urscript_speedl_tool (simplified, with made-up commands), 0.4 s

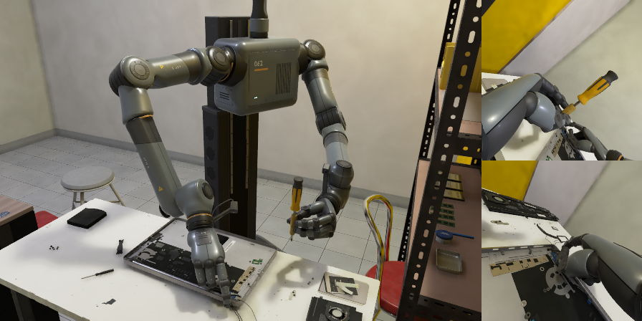R -47 576 647, 13 96 -24, 15 -26 -95, 0, tips 35 77 95, 30 111 120, 6 40 65, -13 37 60. L 134 461 738, -91 1 -42, -42 0 91, 8, tips 17 -33 124, 25 -59 124, 6 -58 124, -14 -43 57. Camera 582, 0 38 92, 100 -1 0

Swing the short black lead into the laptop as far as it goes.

right: speedl(in_tool([-0.016, -0.034, -0.011, 0.00, 0.00, 0.00]), a=5)
right: rq_move(255)
right: set_thumb([0.000, 0.000, 0.000])
right: set_index([0.000, 0.000, 0.000])
right: set_middle([0.000, 0.000, 0.000])
right: set_ring([0.000, 0.000, 0.000])
left: speedl(in_tool([0.000, 0.000, 0.000, 0.00, 0.00, 0.00]), a=5)
left: rq_move(255)
left: set_thumb([0.000, 0.000, 0.000])
left: set_index([0.002, -0.002, 0.003])
left: set_middle([0.000, 0.000, 0.000])
left: set_ring([0.000, 0.000, 0.000])
